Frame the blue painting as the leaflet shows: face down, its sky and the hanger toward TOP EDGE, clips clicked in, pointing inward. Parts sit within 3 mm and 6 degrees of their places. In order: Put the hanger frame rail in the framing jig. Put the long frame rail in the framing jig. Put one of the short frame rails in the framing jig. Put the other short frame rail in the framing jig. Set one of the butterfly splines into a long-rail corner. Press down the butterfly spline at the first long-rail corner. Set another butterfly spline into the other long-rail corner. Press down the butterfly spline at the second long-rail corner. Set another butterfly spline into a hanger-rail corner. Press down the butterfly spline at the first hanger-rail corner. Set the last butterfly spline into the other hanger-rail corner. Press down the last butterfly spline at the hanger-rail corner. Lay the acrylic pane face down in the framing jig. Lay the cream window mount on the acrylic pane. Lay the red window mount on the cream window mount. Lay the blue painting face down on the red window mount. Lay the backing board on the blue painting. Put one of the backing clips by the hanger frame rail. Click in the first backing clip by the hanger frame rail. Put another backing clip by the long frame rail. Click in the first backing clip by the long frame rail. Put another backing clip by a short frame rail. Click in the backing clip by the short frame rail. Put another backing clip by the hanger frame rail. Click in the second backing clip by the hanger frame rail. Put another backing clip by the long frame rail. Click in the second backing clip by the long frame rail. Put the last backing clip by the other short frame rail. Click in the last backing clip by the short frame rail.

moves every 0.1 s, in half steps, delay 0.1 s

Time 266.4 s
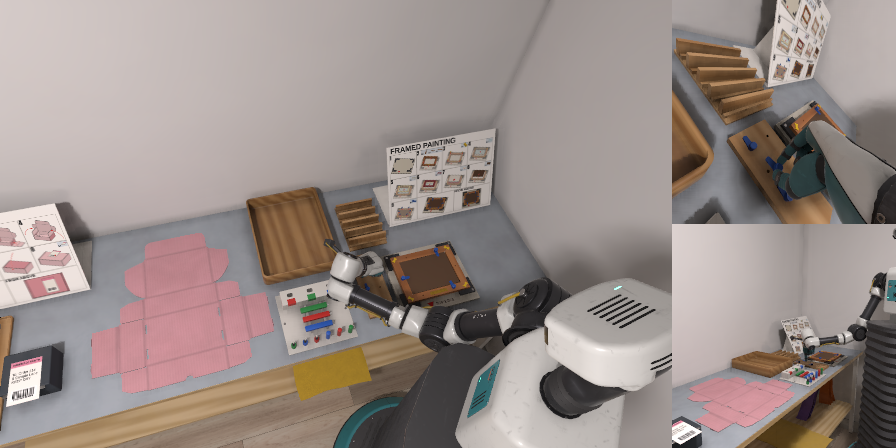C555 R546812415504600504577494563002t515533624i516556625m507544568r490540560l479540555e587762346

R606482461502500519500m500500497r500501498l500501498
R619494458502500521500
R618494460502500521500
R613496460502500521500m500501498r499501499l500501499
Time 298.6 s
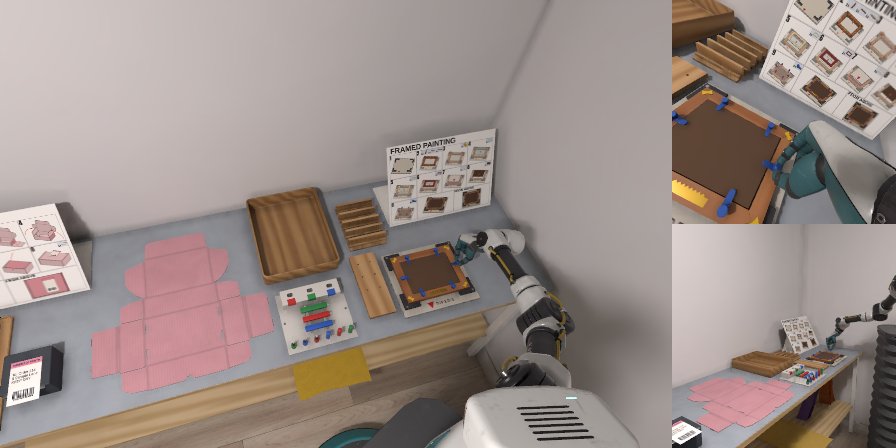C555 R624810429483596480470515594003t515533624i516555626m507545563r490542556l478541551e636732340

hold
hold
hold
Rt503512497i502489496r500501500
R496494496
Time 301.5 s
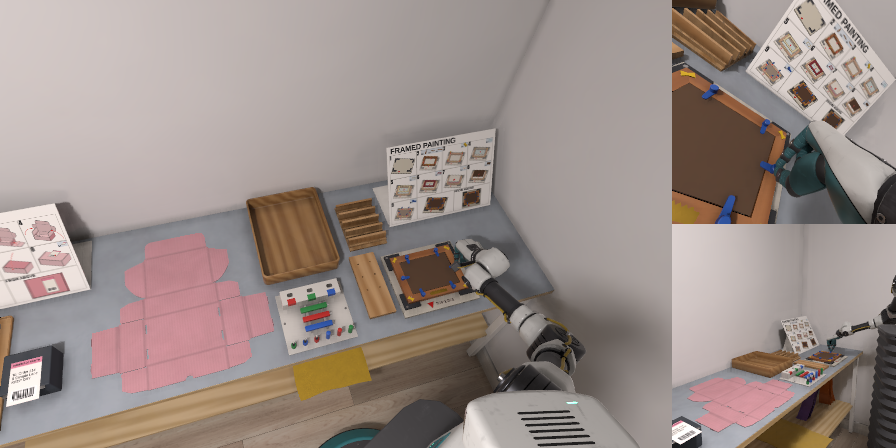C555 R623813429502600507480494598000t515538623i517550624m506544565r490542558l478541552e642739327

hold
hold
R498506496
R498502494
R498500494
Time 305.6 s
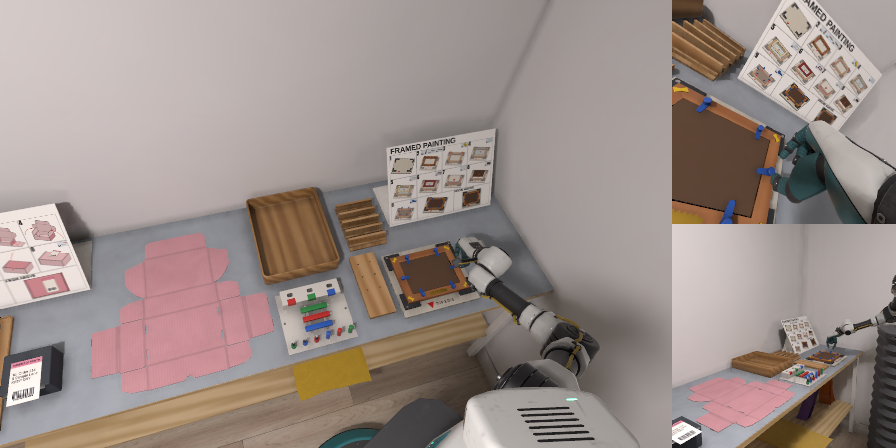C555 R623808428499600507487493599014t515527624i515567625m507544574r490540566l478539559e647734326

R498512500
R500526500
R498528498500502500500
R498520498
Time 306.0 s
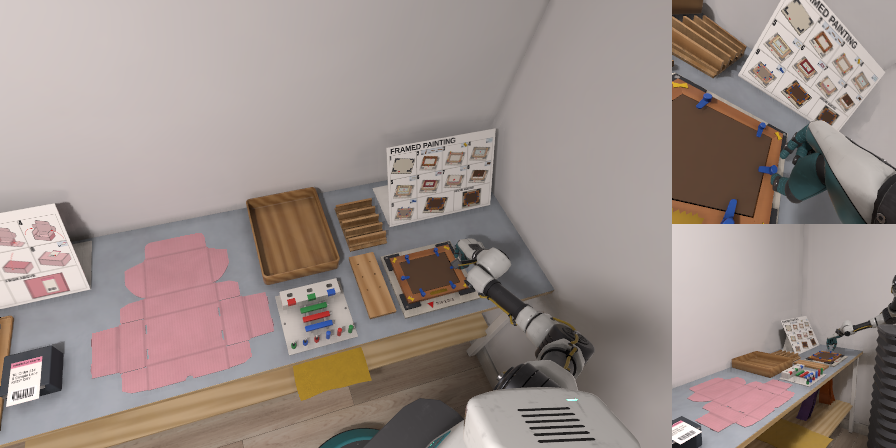C555 R623811428499600507487493599014t515527624i515567625m507544574r490540566l478539559e645737326

R498510498
hold
hold
hold
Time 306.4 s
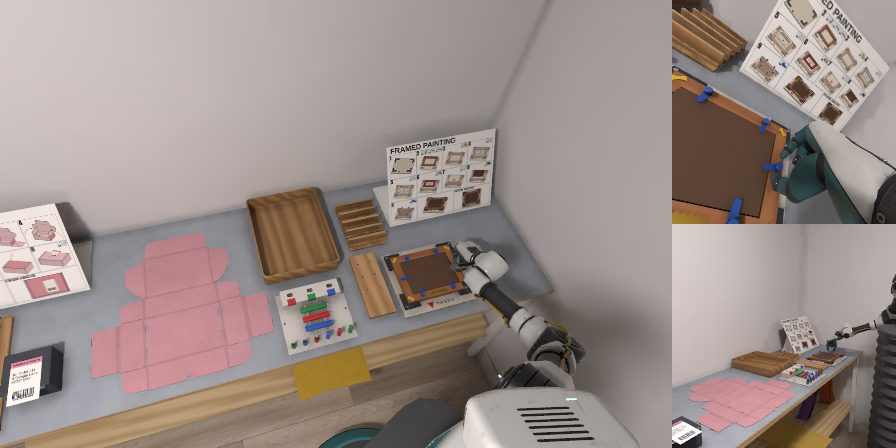C555 R623815428499600507488493599014t515527624i515567625m507544574r490540566l478539559e642740326

R498496498500500498500t500504500i500496500
hold
R498498498i500496500
Rt500503500i500496500
Rt500503500i501496500
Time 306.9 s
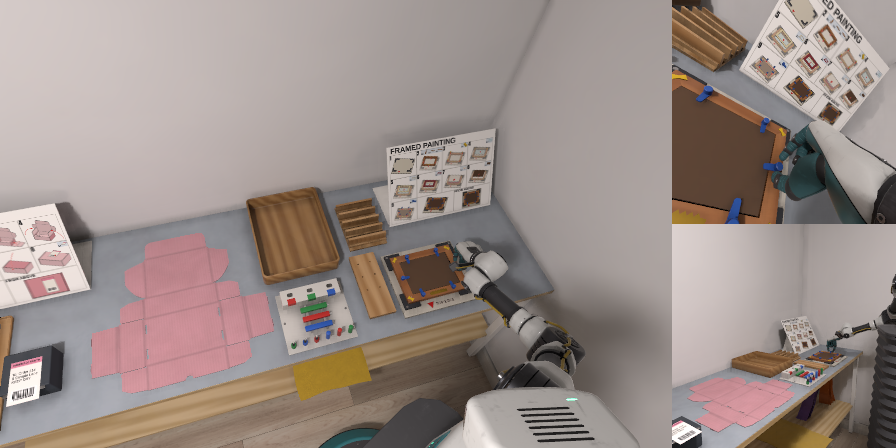C555 R623815428500600507488493599009t515530624i515564626m507544574r490540566l478539559e642740326

Ri501496500
Rt500503500i501496500
Rt500503500i500496500
R498498498t500501500
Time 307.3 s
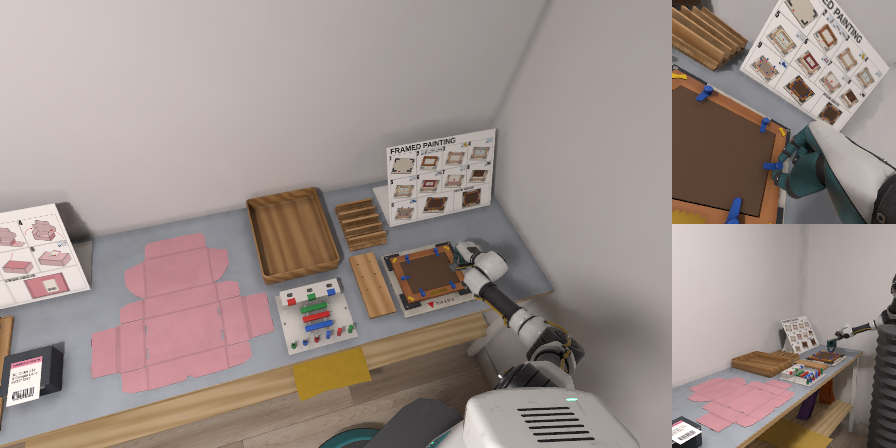C555 R623815428500600507488493599004t515533624i516560626m507544574r490540566l478539559e642740326

R498500498t500503499i500496498r500500499
Rt500507498i501492497m500500497r500500497l501500498
Rt501511497i502489496
Rm500500497r500500497l501501497
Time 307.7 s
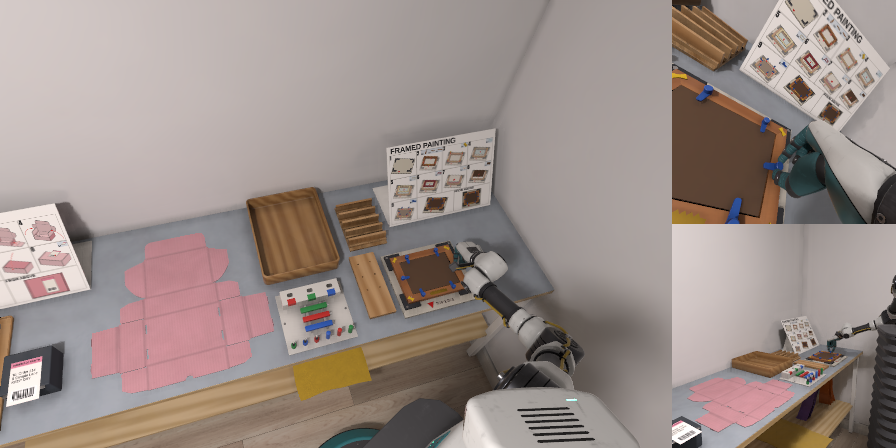C555 R623815428500600507488493599003t515534624i516558625m507544574r490540566l478539559e642740326

Rt501511497m500500497r500500497
R498498498500502500500m500500497r500500497l500500498
R498498498500514500500m500500497r500500497l500500498
R498498498500526500500m500500497r500500497l500500498
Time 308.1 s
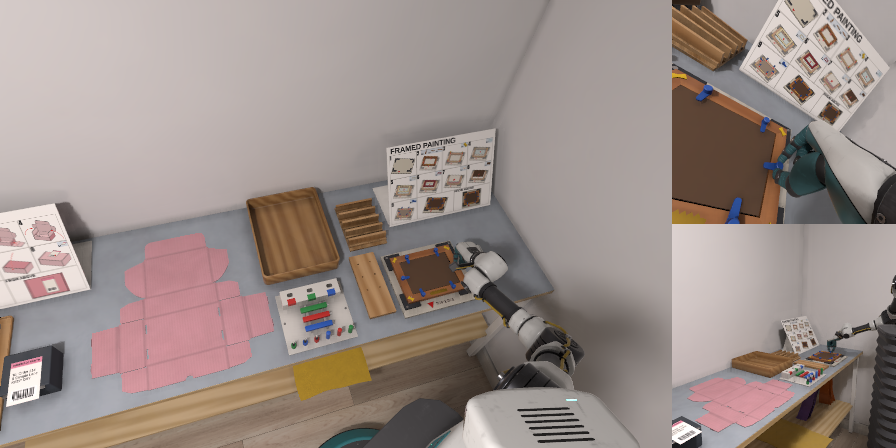C555 R623815428500600507489493599001t515535624i516558625m507544570r490540562l479540556e642740326

R498498498500532500500
R498498498500530500500t501510497i502489496m500500497r500501497l500501498
R498498498500518500500
Rm500500497l500501498
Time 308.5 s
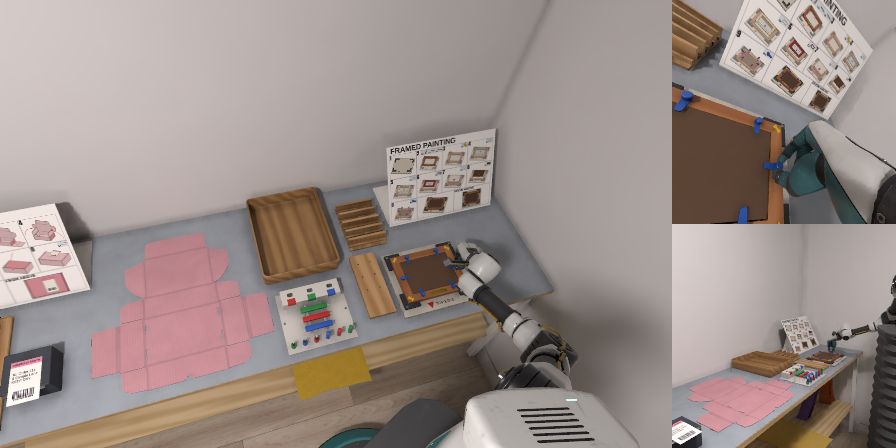C555 R624815428501600507509493599001t515535624i516558625m507544567r491540559l479540554e639743325

R498498500500502498500
Ri501489496m500501498r499501499l500501498
hold
hold
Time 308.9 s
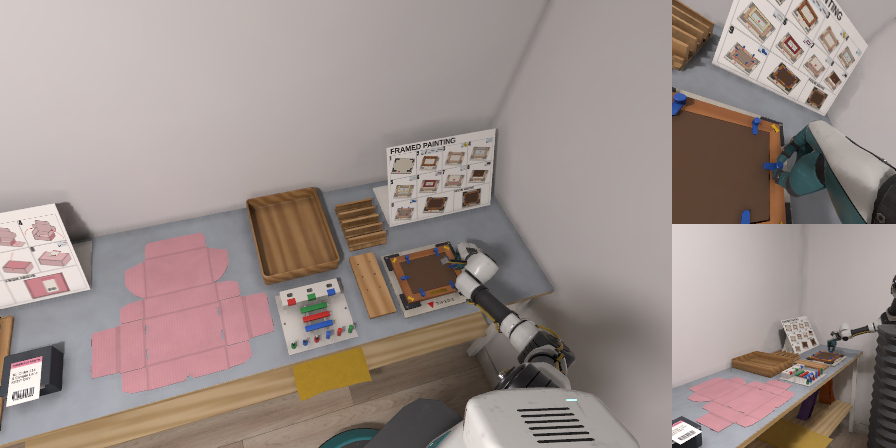C555 R624815428501600507513493599001t515535624i517557625m507544564r490541557l478541552e638744325

R498496498t501505498i501495498l500500501
Rt500501500i501500500m500499501r501499500
Rt500498500i500502500
R498492500t500496500i500504500
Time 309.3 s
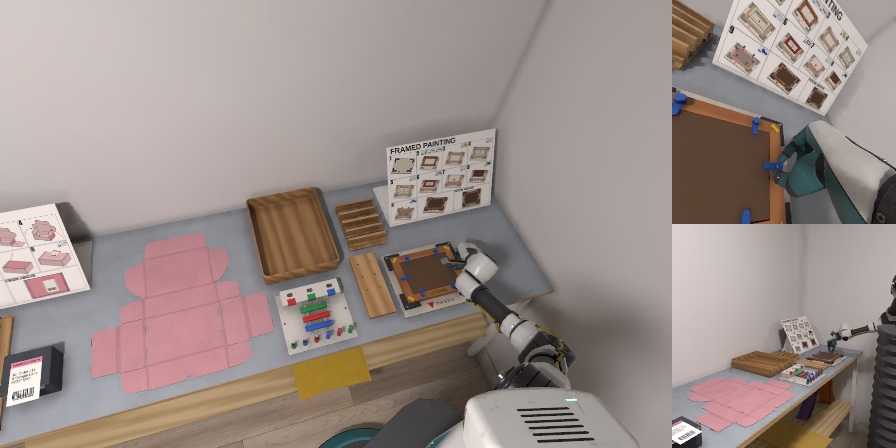C555 R624815428502600507513493599003t515534624i517558625m507545563r490541556l478542551e638744325

R498476500t500493500i499507500m500500502r500499502l501499502
R498462498i499507500r500499503l500499502
R498470498m500499507r499500507l501498505
Rt500499500i499502500m499500505
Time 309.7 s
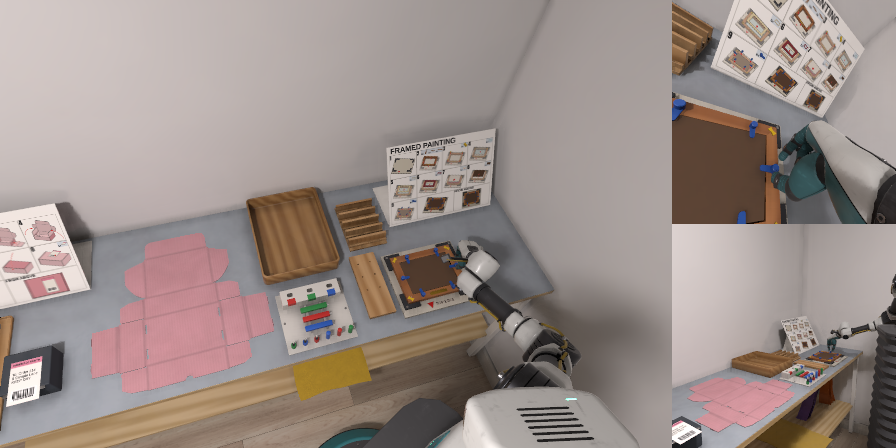C555 R623811428502600507513493599011t515528624i516565625m507544565r491540558l478541553e641741325

R498496498m499501504r500500504l500500503
Rm499501503r500500502l500500502
Rm500500502r500500502l500500502
Rm500500502
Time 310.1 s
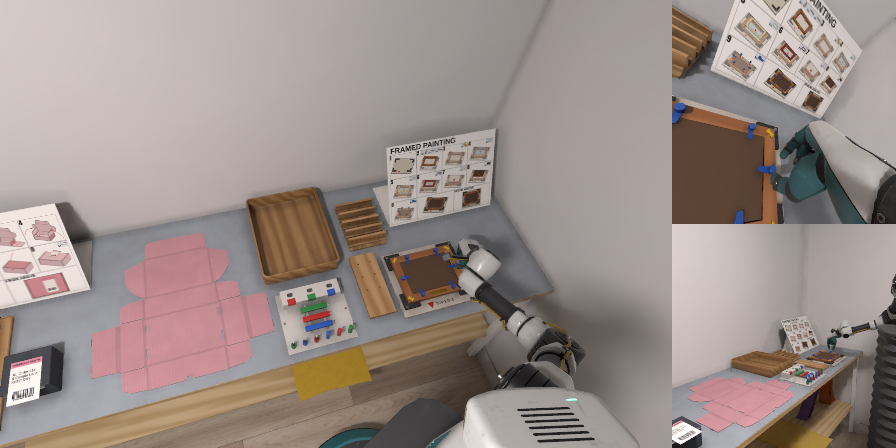C555 R623810428502600507513493599014t515527624i515567625m506544571r490540564l478540558e642740325

R498496496498500502500m500500502r500500502
R497498482488500503500l500499501
R493500470478500503500
R493502478482498503500m500500501
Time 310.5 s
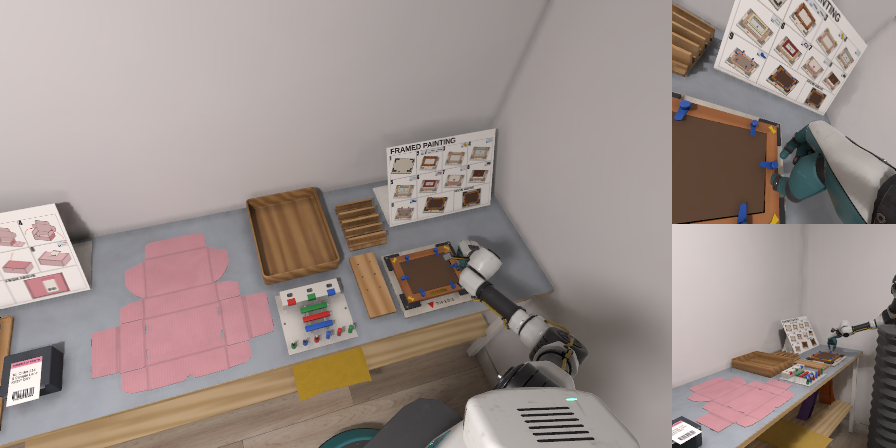C555 R623810426500600503513497599013t515527624i515567625m506544573r490540566l478540559e643739325

R495506490
R498510498
R498512500
R498514498
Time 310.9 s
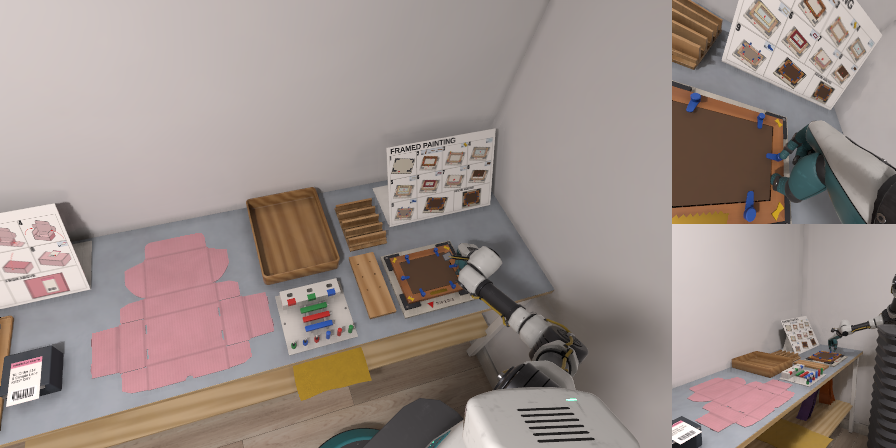C555 R622812423499600495512505599013t515527624i515566625m506544574r490540566l478539560e643739326

R500516496
R500516496
hold
hold
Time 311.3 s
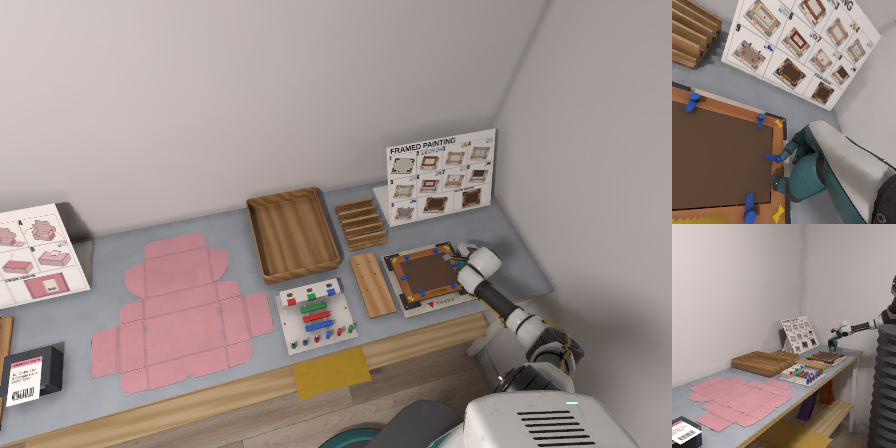C555 R622812424499600496512504599012t515527624i515564624m506544574r490540566l478539560e642740326

Ri500504502
R498512494i499505502
R498502492496502500500
R498490492i499506502
R498474496
R500456498i500502500
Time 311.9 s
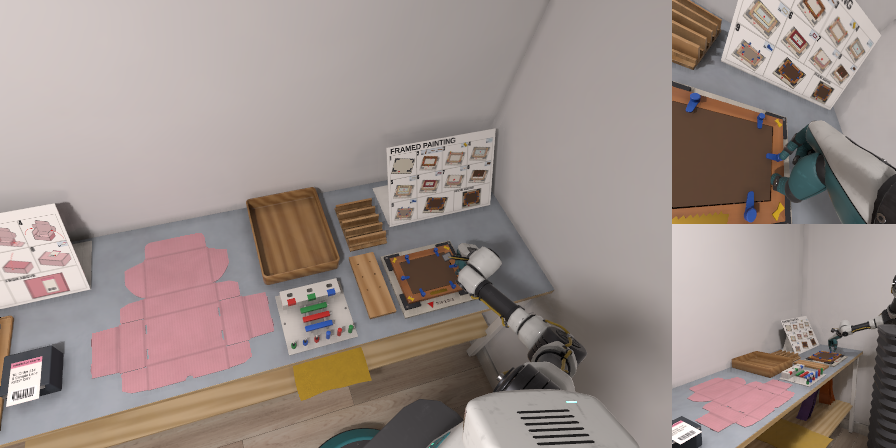C555 R622812423499600495512505599014t515527624i515567626m506544574r490540566l478539560e643739326

R498430498i500498499
R498416498
R498428498
R498452498
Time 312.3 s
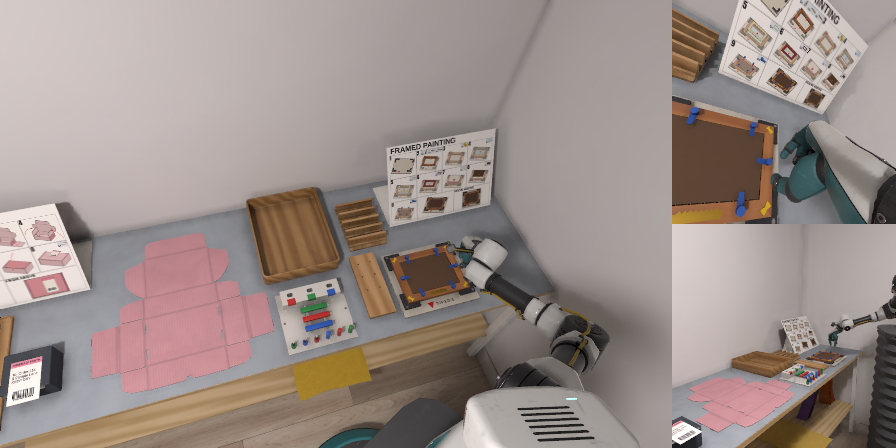C555 R623799423499600495512505599014t515527624i515567626m506544574r490540566l478539560e652725329

R496476498
R496490498
hold
hold
